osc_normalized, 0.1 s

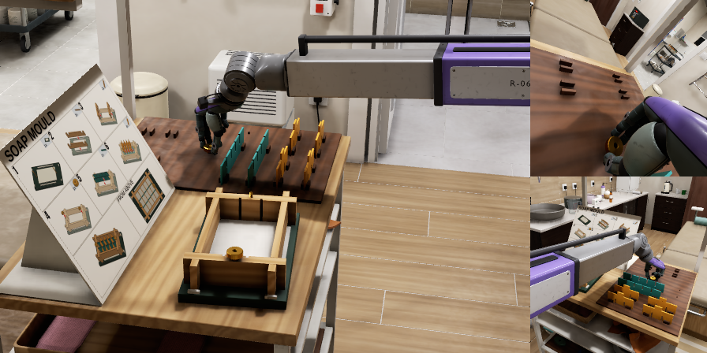R 792 -396 35, 0 0 -100, 46 -89 0, 22, tips 15 29 122, 21 66 123, 4 65 124, -8 31 79, -18 32 70. Base. Camera 880 1364 851, -11 -89 -45, -99 11 1

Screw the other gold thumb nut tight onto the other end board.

[-0.006, 0.046, 0.105, 0.005, -0.001, 0.085, 0.84, 0.000, 0.000, 0.000, 0.000, 0.000, 0.000, 0.000, 0.000, 0.000, 0.000, 0.000, 0.000, 0.000, 0.000, 0.000, 0.000, 0.000, 0.000]
